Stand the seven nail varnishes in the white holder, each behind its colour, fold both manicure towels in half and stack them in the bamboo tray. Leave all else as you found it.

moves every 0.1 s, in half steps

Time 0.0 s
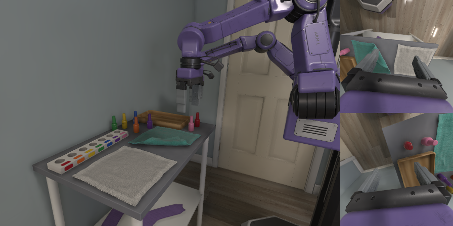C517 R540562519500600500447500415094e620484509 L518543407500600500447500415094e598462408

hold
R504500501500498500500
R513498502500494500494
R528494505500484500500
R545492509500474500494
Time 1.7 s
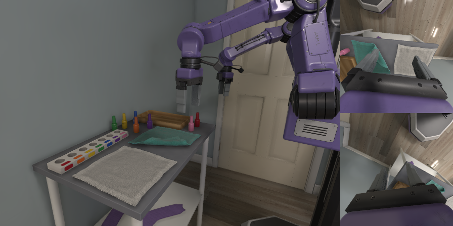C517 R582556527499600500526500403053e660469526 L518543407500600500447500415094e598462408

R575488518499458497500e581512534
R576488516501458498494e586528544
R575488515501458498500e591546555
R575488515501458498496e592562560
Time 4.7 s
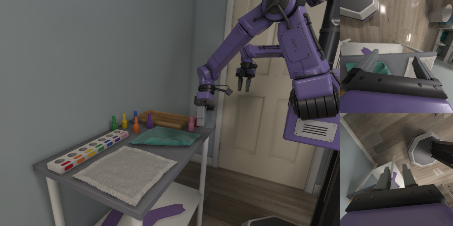C517 R611551534500600501574500433034e694495548 L538569432491591460451461422094e579465400

L545494623532502541500e460514473
L548480625542498538500e464514475
L550468622549496531500e467514477
L554462609550492522500e469512481
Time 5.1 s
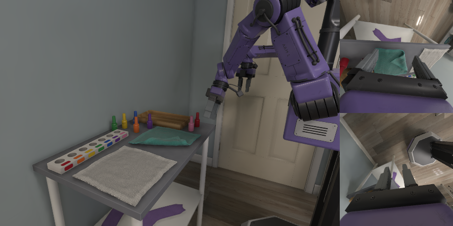C517 R611551534500600500574500433034e694495548 L547566455468593482460469414094e572467396

L555462593548490516500e472512484
L552464577544490511500e476512489
L543466561537492506500e482510490
L533472544528494502500e487506491
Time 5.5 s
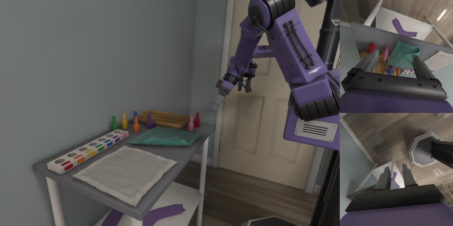C517 R611551534500600500574500433034e694495548 L556560469461592504467490406094e568469394

L521482529519496501500e492504494
L511492515e495504497
Le497502498
hold
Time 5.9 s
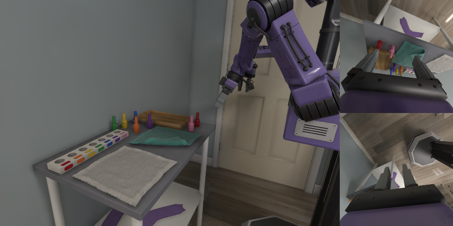C517 R611551534500600500574500433034e694495548 L559556474460591513469500405094e567470393

hold
B501500501
B504500509
B509500521
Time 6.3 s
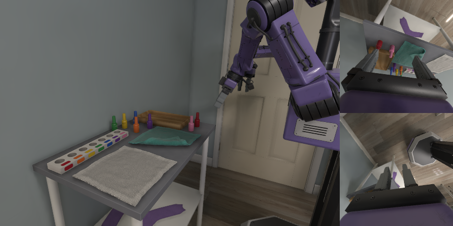C517 R611551534500600501574500433034e692495549 L559556474460591513469500405094e566470393

L497500498 B514500535
B520501547
R494500498 B525501557
R495500497500498500500 B529502565
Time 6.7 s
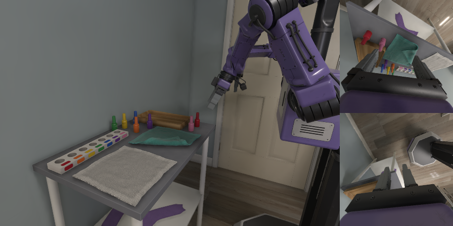C517 R589551531500600500582501443034e669495556 L546556464458591507482500402094e565470385

B531502571
R498500499 B532502575
L499500497 B533502576
B533503577
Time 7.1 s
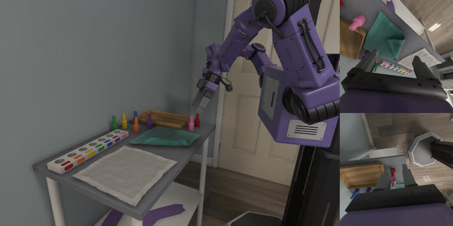C517 R560551522500600500592500461034e628495563 L530556449458591499501500400094e564470373

B532502574
B530502567
B526502559
B522501551
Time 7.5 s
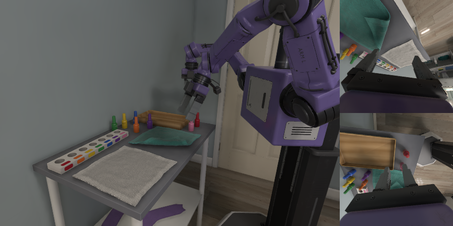C517 R527551504500600500599500484034e589495560 L515557426459591489525500403094e565470361

B517501538
B512501527
R503500502 B506501514
R505500503 L502498504 B502501501
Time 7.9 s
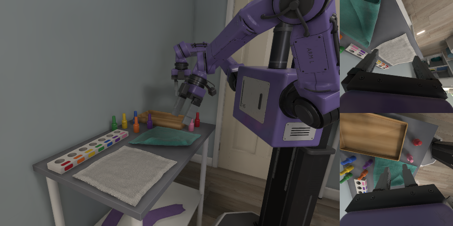C517 R516551495500600500600500492034e573495557 L511557416460591486533500405094e567470356

B500501488
B499501476
R501500503500502500500 L499500502 B500501465
B500501455
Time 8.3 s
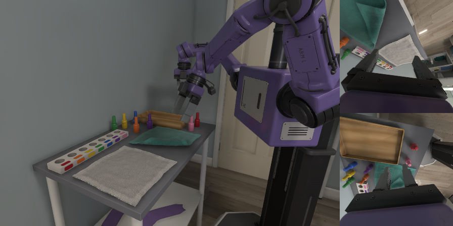C517 R520551501500600500599501486034e581495559 L511556423459591488527500404094e562470360

L499500502 B500501445
L501500503 B500501437
R503498502 B500501431
B500501425
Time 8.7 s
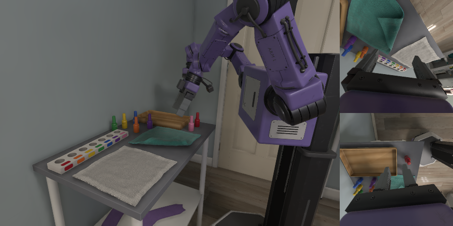C517 R534551518500600500595500468034e604495564 L510556442458591496509500400094e549470371

B500501422
B501501420
B501501420
L500500500 B500501422
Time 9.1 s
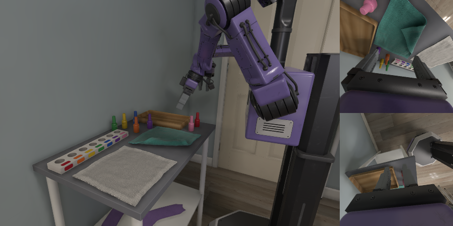C517 R555551534500600500584500446034e634495563 L514556467458591506486500401094e535470388

B500501426
B501501431
B501501437
B501501445
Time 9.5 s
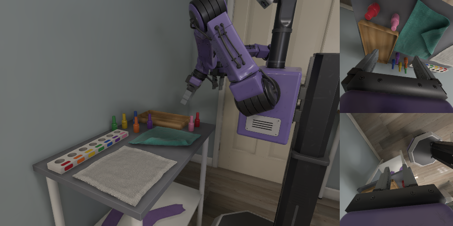C517 R577551545500600500571501430034e660495556 L523556487460591514465500406094e527470406

R498500499 B501501456
L499500497 B501501467
B500501477
B500501489
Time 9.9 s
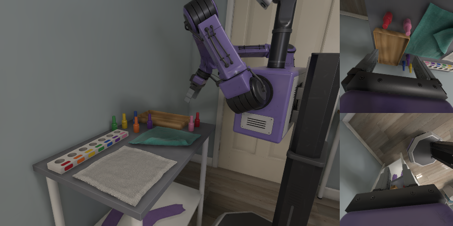C517 R588551548500600500564501423034e673495550 L529556496462591518456499410094e524470416

R497500498
L498500499
hold
L498500499
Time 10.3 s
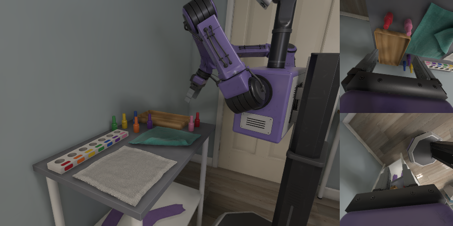C517 R589551548500600501563501422034e673495550 L529557497462591519455500411094e524470416

hold
hold
hold
L507506505500500500490 B500500500
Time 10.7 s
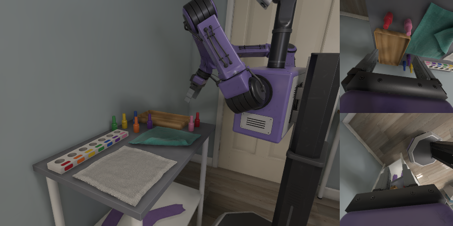C517 R589551548500600501563500422034e673495550 L529556497462591519455500411094e524470416

L516514509500500500460
L532526520
L544538528500498500477
L549550531e528508565
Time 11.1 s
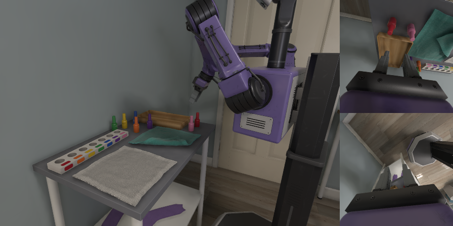C517 R589551548500600501563501422034e673495550 L534561500462591518455499410031e528469422

L545556526e525514563
L529550515e514514546
L513536506
L502518501
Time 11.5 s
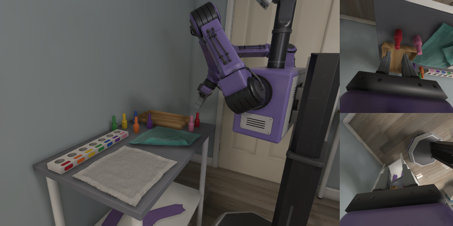C517 R589551548500600501563500422034e673495550 L540570504462591518456499410031e531472432

L500508500
hold
hold
hold
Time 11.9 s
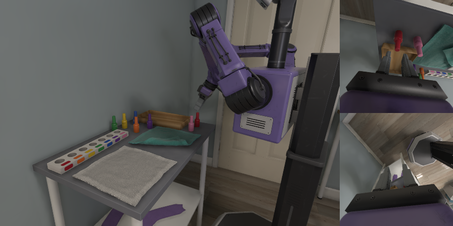C517 R589551548500600501563500422034e673495550 L540571504462591518456500410031e531472432

L500510500
L500522500
L501536498
L501544498
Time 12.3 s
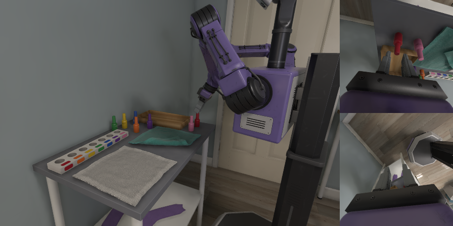C517 R589551548500600501563500422034e673495550 L540575504462591518456500410031e532473434

L498544499e500514524
L498534499e498514521
L500520500
hold
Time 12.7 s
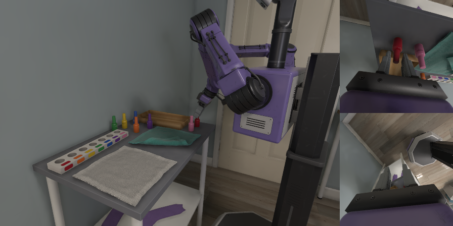C517 R589551548500600501563500422034e673495550 L540581504462591518456500410031e532475438

hold
L501498498500500500469
hold
hold
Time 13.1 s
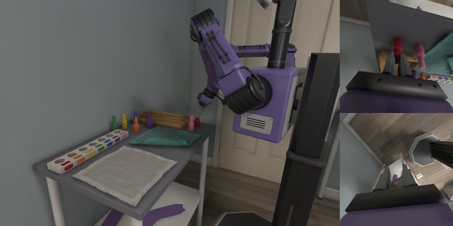C517 R589551548500600501563500422034e673495550 L540581503462591518456500410014e532475438

hold
L500500500
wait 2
L500488500
L500472500
L498442499
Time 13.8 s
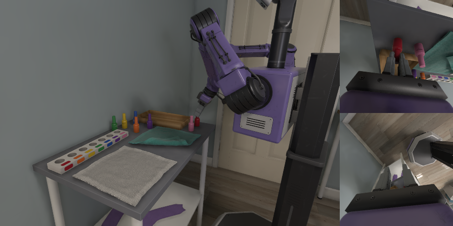C517 R589551548500600501563500422034e673495550 L540579504462591518456500410014e532474437

L495418497e489476449
L480400484e478474426
L461400468e469478414
L437422450500498500500e461486401
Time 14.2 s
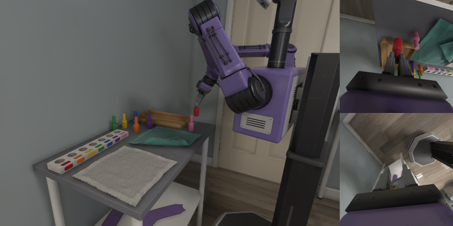C517 R589551548500600500563500422034e673495550 L538565502462591519456500410014e529470424

L418450436e455500396
L406476426e449512395
L401492422e449522395
L402498421e451530394
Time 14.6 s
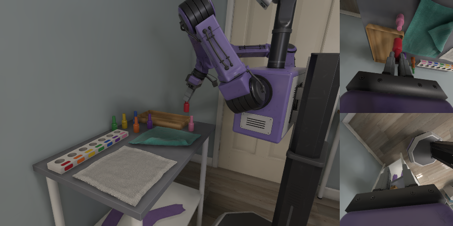C517 R589551548500600500563500422034e673495550 L520556489462591519456501410014e519471405

L402502421e456540395
L402500421e451558391
L402500421e450578388
L401500422e452596390
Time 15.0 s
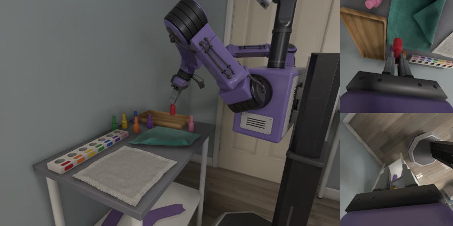C517 R589551548500600500563500422034e673495550 L505555476462591519456501410014e510482384

L399502421e461608394
L399502421e471618400
L399502421e484618409
L399500421e496616425
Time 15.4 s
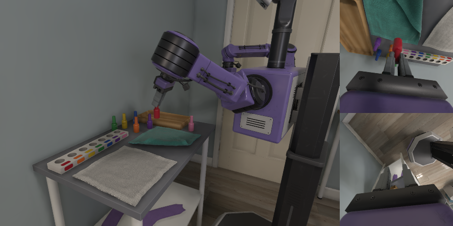C517 R589551548500600500563500422034e673495550 L484555460463591519456501410014e504503365

L400500419
L400500419
L399500421
L399500421
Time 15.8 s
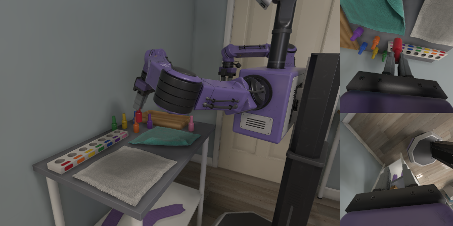C517 R589551548500600501563500422034e673495550 L466555445462591519456501410014e507520355

L399502421
L402502421
L400500419
L399498421
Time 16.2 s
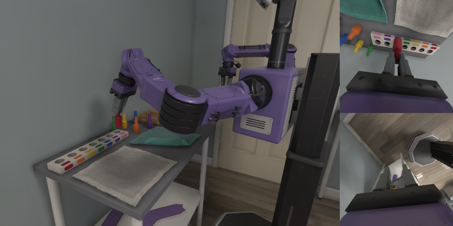C517 R589551548500600501563500422034e673495550 L448555431463591519456501410014e509529351

L399498421
L399498421
L399500421
L399500421
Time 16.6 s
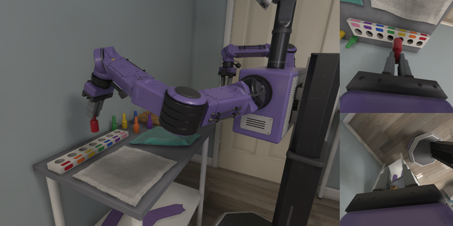C517 R589551548500600501563501422034e673495550 L429555416463591519456501410014e509528351

L402504421
L407522424
L414542431
L434566448
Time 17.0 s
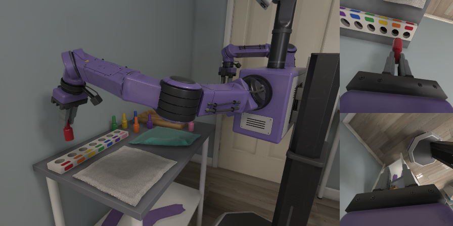C517 R589551548500600501563501422034e673495550 L412559403463591519456501410014e506523355

L456580465
L478570483
L490550490
L497524498
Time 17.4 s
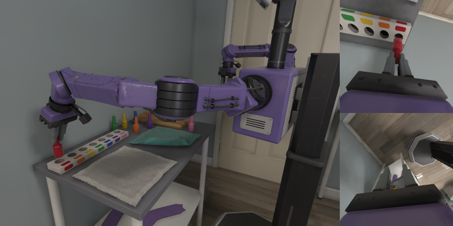C517 R589551548500600501563501422034e673495550 L406571398462591519456500410014e505523356

hold
hold
L500500500
hold
L500502500
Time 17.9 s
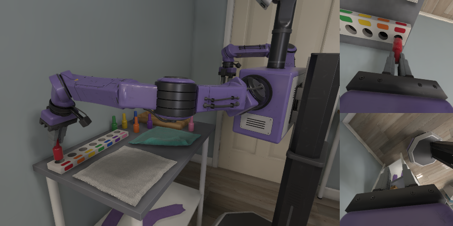C517 R589551548500600501563500422034e673495550 L406573398462591518457500410014e505523356

L502508501
L502514501
L502522501
L502526501
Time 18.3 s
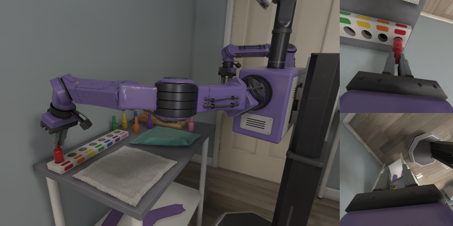C517 R589551548500600501563500422034e673495550 L406576398462591518457500410014e505523356

L500526500
L500522500500500500516
L500514500
hold
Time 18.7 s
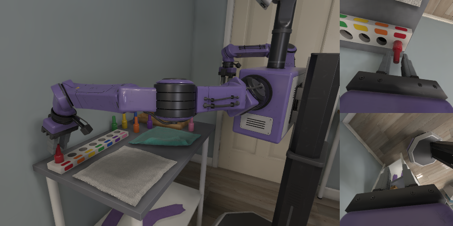C517 R589551548500600501563500422034e673495550 L406580398462591518457500410030e505524356

hold
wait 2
L500488500
L500472500
L503448502
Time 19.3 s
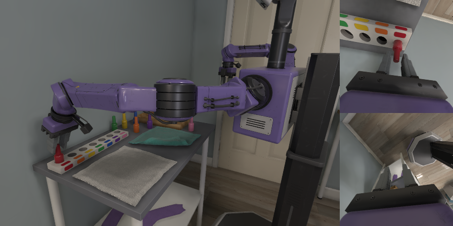C517 R589551548500600501563500422034e673495550 L406578398462591518457500410030e505524356

L506432509
L520438531
L535458555
L551482578
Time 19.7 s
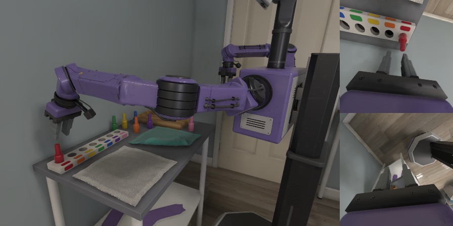C517 R589551548500600501563500422034e673495550 L410567403462591518457500410030e505522356

L560494592e498506499
L565500600
L566502601
L567502604
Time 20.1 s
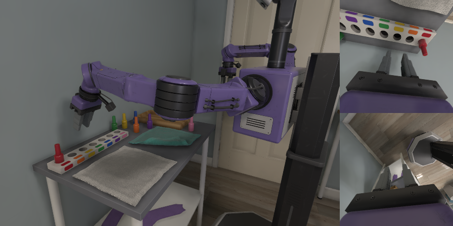C517 R589551548500600501563501422034e673495550 L421566421462591518457500410030e505522356

L567502604
L567502604
L566502601
L566502601
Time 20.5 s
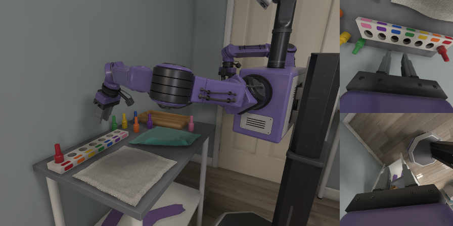C517 R589551548500600501563500422034e673495550 L433567440462591518457499410030e502515362

L566502601
L567502604
L567502604e483456568
L567502604
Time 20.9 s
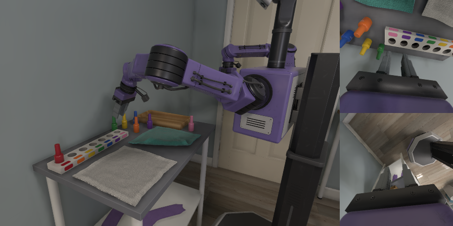C517 R589551548500600501563501422034e673495550 L446567459462591518457499410030e499506373

L566502601
L559502591
L550504576e495476564
L533512551
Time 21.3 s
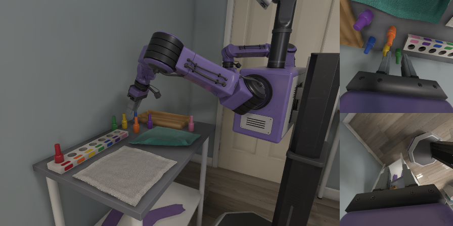C517 R589551548500600501563501422034e673495550 L457568477462591518457499410030e497499388

L518520527
L506516509
L502508501
hold
